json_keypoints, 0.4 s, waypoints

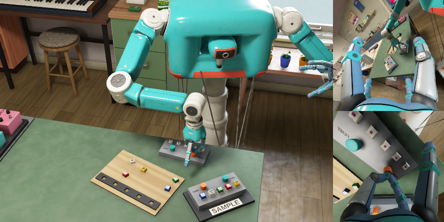R 431 -121 56, 1 2 -100, 39 92 2, 0, tips 0 -2 121, 87 0 116, 0 5 122, -89 0 115. L 367 285 322, 15 -97 -21, -99 -16 3, 126, tips 0 73 123, 73 0 123, 0 -73 123, -73 0 123. Base. Camera 1543 -213 1125, -79 -1 -62, 1 100 -2
{"right": {"points": [429.3, -123.6, 175.7, 426.7, -130.7, 55.5, 434.5, -112.3, 55.9], "thumb": [0.0, -2.1, 121.4], "index": [87.3, 0.0, 115.7], "middle": [0.0, 4.7, 122.1], "ring": [-89.1, 0.0, 114.6]}, "left": {"points": [348.6, 400.6, 346.7, 295.2, 272.6, 324.2, 439.2, 296.6, 319.9], "thumb": [0.0, 72.7, 123.1], "index": [72.8, 0.0, 123.1], "middle": [0.0, -72.8, 123.1], "ring": [-72.8, 0.0, 123.1]}, "base": [0.0, 0.0, 0.000]}

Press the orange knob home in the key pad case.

{"right": {"points": [429.0, -125.8, 163.7, 424.5, -135.1, 43.7, 432.7, -115.8, 43.7], "thumb": [0.0, 16.8, 108.6], "index": [83.5, 0.0, 117.7], "middle": [0.0, -24.3, 100.0], "ring": [-85.1, 0.0, 116.3]}, "left": {"points": [350.3, 399.7, 347.2, 296.9, 271.8, 324.6, 440.9, 295.8, 320.2]}}
